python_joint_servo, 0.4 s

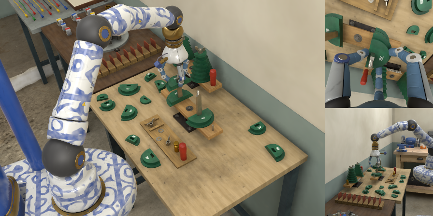R joints -57 42 -21 75 15 66 -62, 457 381 149, -1 -1 -100, -12 99 -1, 49, tips 0 -33 146, 29 16 146, -27 16 146. Torso joints 533. Base. Camera 242 -750 1040, 10 74 -67, 97 -21 -10
arm.servo_j([-0.987, 0.728, -0.366, 1.314, 0.260, 1.156, -1.087])
arm.gripper.move(0.049)
arm.move_thumb(0.000, -0.033, 0.146)
arm.move_index(0.029, 0.016, 0.146)
arm.move_middle(-0.027, 0.016, 0.146)
torso.move(0.533)
base.move(0.000, 0.000, 0.000)

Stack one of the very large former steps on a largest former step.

arm.servo_j([-0.975, 0.779, -0.339, 1.373, 0.271, 1.042, -1.098])
arm.gripper.move(0.034)
arm.move_thumb(0.000, -0.015, 0.140)
arm.move_index(0.009, 0.001, 0.137)
arm.move_middle(-0.008, 0.003, 0.138)
